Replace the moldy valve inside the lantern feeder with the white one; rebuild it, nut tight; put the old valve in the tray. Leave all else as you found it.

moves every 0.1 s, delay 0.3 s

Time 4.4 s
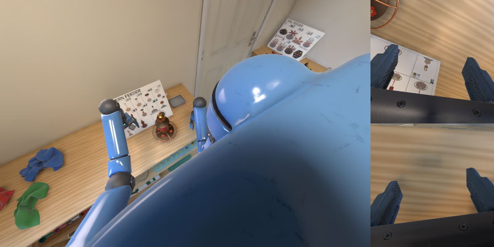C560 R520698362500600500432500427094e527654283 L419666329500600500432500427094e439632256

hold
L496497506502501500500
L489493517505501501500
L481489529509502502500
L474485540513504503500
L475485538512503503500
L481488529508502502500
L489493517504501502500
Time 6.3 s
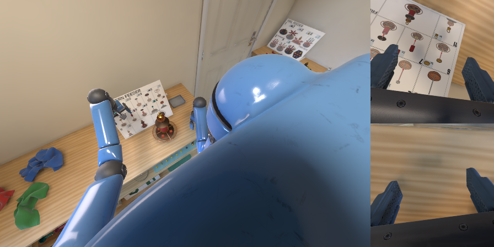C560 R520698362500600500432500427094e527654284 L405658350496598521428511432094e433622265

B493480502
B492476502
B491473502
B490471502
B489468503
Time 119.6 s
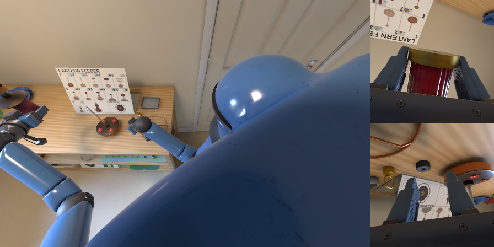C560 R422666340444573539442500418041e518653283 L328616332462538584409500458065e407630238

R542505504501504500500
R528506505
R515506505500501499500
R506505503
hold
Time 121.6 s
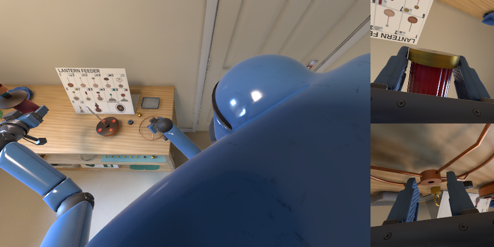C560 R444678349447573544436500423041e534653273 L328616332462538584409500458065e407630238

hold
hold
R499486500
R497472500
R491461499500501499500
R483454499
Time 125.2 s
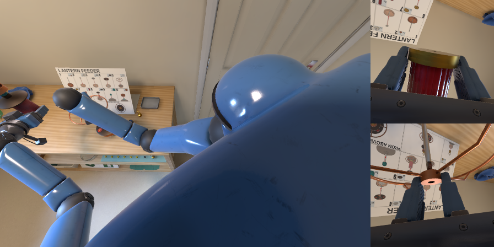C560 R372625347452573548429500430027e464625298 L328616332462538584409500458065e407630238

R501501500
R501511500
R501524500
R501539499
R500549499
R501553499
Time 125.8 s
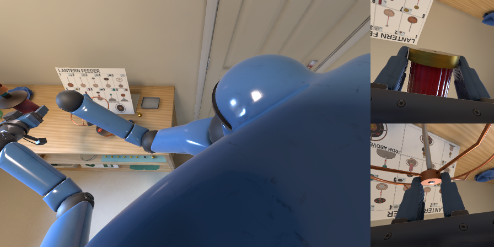C560 R372629347452573548429500430027e465626298 L328616332462538584409500458065e407630238

R501552500
R501550500
R501545499
R501533499
R501520499500500500515
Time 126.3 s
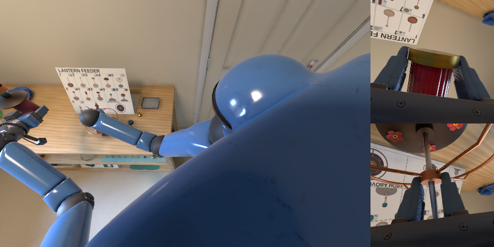C560 R372656347452573548429500430027e474634295 L328616332462538584409500458065e407630238

R501509499
hold
hold
hold
hold
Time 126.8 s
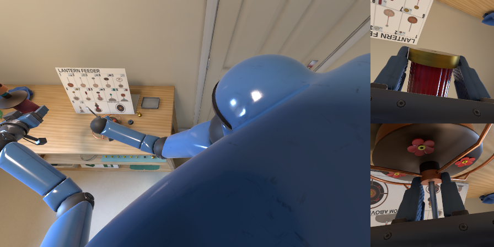C560 R372670347452573549429500430027e476636294 L328616332462538584409500458065e407630238

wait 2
R506491495 L508499502
R512483489500499499506 L517500505
R517480486500495495500 L526501508
R521482487500490489500 L532500511500499501500
R523490495499482482500 L535501513500497500500
R525499507497476477500 L536500514501497500500
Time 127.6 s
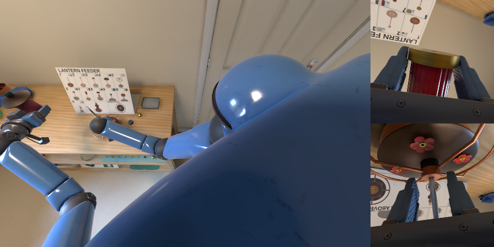C560 R375666344452574548429500429042e479638293 L332617333462538584409500458065e409631238

R531504519496474476500 L537501514500498500500
R538505527496475478500 L537501513500498500500
R541504530496476481500 L537501512
R541503531495477482500 L538501511500499500500
R540502533494477483500 L535501509500499500500
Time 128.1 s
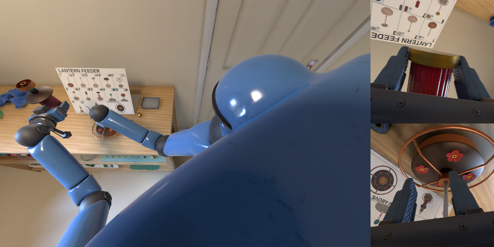C560 R386662344464587533456516411048e478637299 L348618340458537583411500455065e420637240

R538502533493477485500 L530503508
R534506530492478486500 L521506506
R528510526492481488500 L513506504
R518513517495487492500 L506504501
R509514508498493496500
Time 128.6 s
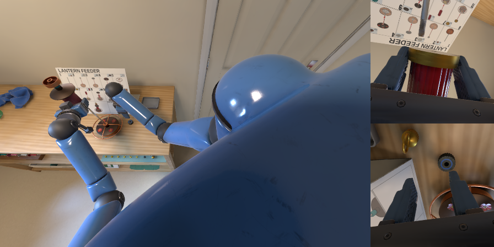C560 R408664361486598512506513401048e479632313 L368619346456538582412500453065e430640240

R504509503 L500498499
hold
L500498499500499501500
hold
L501499500
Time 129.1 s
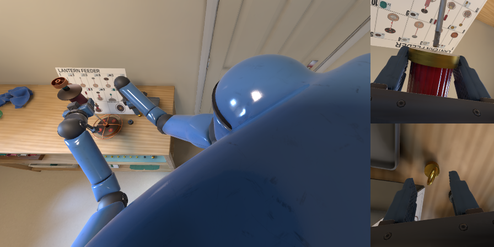C560 R419671371500600500532500405048e479627320 L373622347456538582412500453065e432641240

hold
L501500500
L501502500
L500504500
L500505499
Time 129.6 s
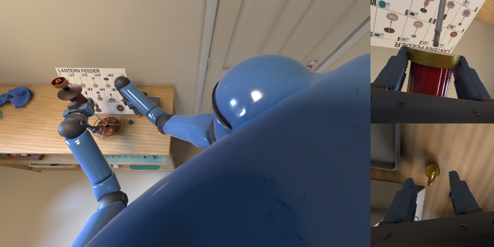C560 R419671371500600500532500405048e479627320 L373621347455538581412500452065e432641240

L500503499
hold
hold
hold
L501507499
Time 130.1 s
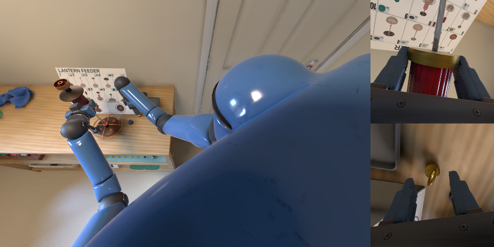C560 R419671371500600500532500405048e479628320 L373624348455538581412500452065e432642239

L501518499
L501528500
L501532500
L501534499
L500532499
L500527499
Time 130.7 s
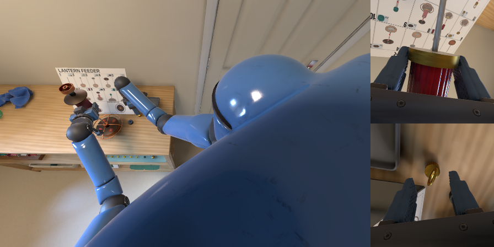C560 R419671371500600500532500405048e479628320 L373632348455538581412500452065e434643236

L500521499
L501520499
L501520499
L501519500
L501519500
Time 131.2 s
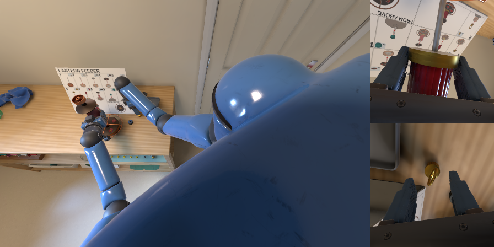C560 R419671371500600500532500405048e479628320 L373648348455538581412500452065e436646232

L501520499
L501519499
L500516499
L500513500
L501507500
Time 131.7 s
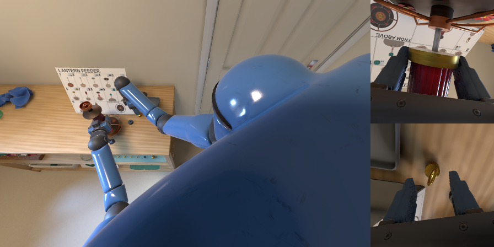C560 R419671371500600500532500405048e479628320 L373660348455538581412500452065e438647230

L501501499
hold
hold
R500508499
R500517499
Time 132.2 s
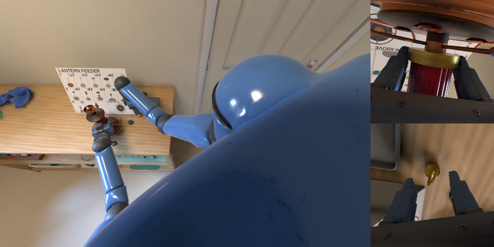C560 R419671371500600500532500405048e479628320 L373666348455537581412500452065e438647230

R500522500
R501523500
R501520500
R500514499
R500506499
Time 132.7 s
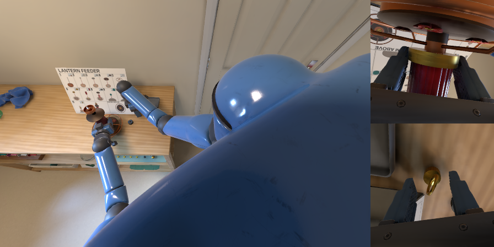C560 R419677371500600500532500405048e479628320 L373666348455538581412500452065e438647230

hold
hold
R500500500500500500467
hold
R500499500
hold
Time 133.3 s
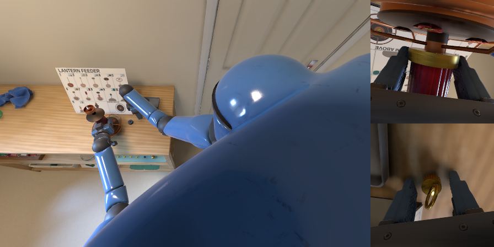C560 R419684371500600500532500405048e480629319 L373666348455538581412500452065e438647230

hold
hold
hold
hold
R500488500500499500500
